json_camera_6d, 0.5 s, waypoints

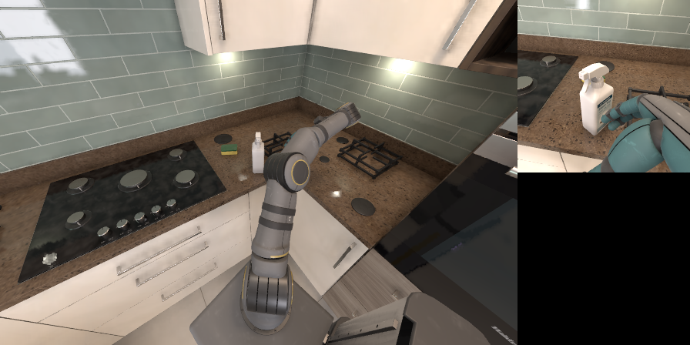R 132 -92 677, -54 79 28, -35 -52 78, 74, tips 13 -4 105, 18 83 106, 3 83 105. Base. Head -47 43. Camera 620, 0 -73 -68
{"arm": {"position": [0.132, -0.092, 0.677], "rotation": [-0.762, -0.326, -0.560, -0.351, -0.518, 0.780], "gripper": 0.074, "thumb": [0.013, -0.004, 0.105], "index": [0.018, 0.083, 0.106], "middle": [0.003, 0.083, 0.105]}, "base": [0.000, 0.000, 0.000], "head": [-0.819, 0.750]}

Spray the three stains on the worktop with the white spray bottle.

{"arm": {"position": [0.117, -0.124, 0.730], "rotation": [-0.543, -0.668, -0.509, -0.164, -0.510, 0.845], "gripper": 0.074, "thumb": [0.013, -0.004, 0.105], "index": [0.018, 0.083, 0.106], "middle": [0.003, 0.083, 0.105]}, "base": [0.000, 0.000, 0.000], "head": [-0.816, 0.750]}
